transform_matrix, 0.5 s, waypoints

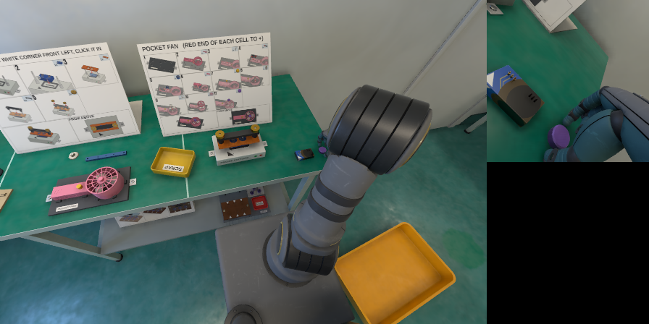R 357 -232 12, 0 0 -100, 100 0 0, 22, tips 13 15 104, 13 63 105, 5 36 63. Base. Camera 6 142 601, 52 -13 -84, -23 -97 0
matrix: 0.000 1.000 0.001 0.357 1.000 0.000 0.001 -0.232 0.001 0.001 -1.000 0.012; gripper: 0.022; thumb: 0.013 0.015 0.104; index: 0.013 0.063 0.105; middle: 0.005 0.036 0.063
base: 0.000 0.000 0.000

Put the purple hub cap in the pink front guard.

matrix: -0.002 1.000 -0.002 0.357 1.000 0.002 0.002 -0.232 0.002 -0.002 -1.000 0.011; gripper: 0.011; thumb: 0.013 0.023 0.105; index: 0.013 0.055 0.106
